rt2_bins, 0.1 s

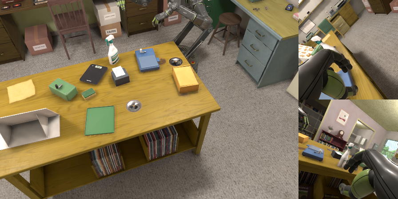R 555 -241 949, 19 67 -72, 47 59 66, 34, tips 15 22 124, 24 71 125, 6 71 125, -10 40 66, -22 39 60. L 456 218 968, 20 -9 -98, -88 42 -21, 39, tips 15 -20 125, 23 -74 126, 6 -74 125, -10 -40 66, -21 -39 59. Base. Camera 1482 1764 2125, -33 -56 -76, -84 53 -3

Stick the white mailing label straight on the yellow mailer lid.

0 128 128 128 128 128 128 166 128 128 128 128 128 128 128 128 128 128 128 128 128 128 128 128 128 128 128 128 128 150 128 128 128 128 128 128 128 128 128 128 128 128 128 128 128 142 116 135
